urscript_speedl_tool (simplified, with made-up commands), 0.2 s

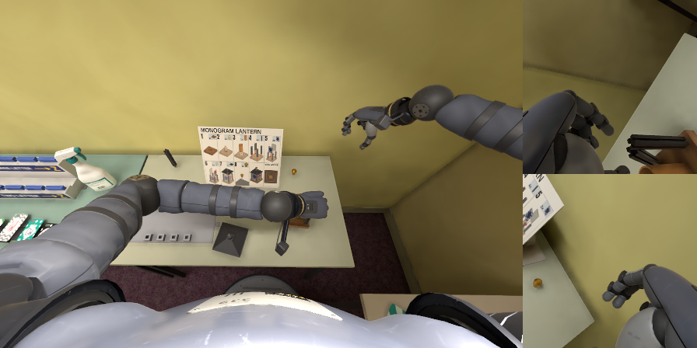R 299 465 444, 0 100 0, -47 0 88, 55, tips 15 12 124, 24 82 126, 7 82 125, -10 40 66, -21 39 59. L 156 591 257, 10 87 48, -99 6 10, 24, tips 15 -20 124, 15 -74 126, 6 -44 74, -10 -40 66, -22 -39 60. Base. Camera 756, 0 83 55, 100 0 0

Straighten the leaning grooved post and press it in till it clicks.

right: speedl(in_tool([0.000, 0.000, 0.000, 0.00, 0.00, 0.00]), a=5)
right: rq_move(109)
right: set_thumb([0.000, 0.000, 0.000])
right: set_index([0.000, 0.000, 0.000])
right: set_middle([0.000, 0.000, 0.000])
right: set_ring([0.000, 0.000, 0.000])
right: set_little([0.000, 0.000, 0.000])
left: speedl(in_tool([0.020, -0.007, 0.025, 0.00, -0.07, -0.02]), a=5)
left: rq_move(191)
left: set_thumb([0.000, 0.000, 0.000])
left: set_index([0.000, 0.000, 0.000])
left: set_middle([0.000, 0.000, 0.000])
left: set_ring([0.000, 0.000, 0.000])
left: set_little([0.000, 0.000, 0.000])
set_base([0.000, 0.000, 0.00])
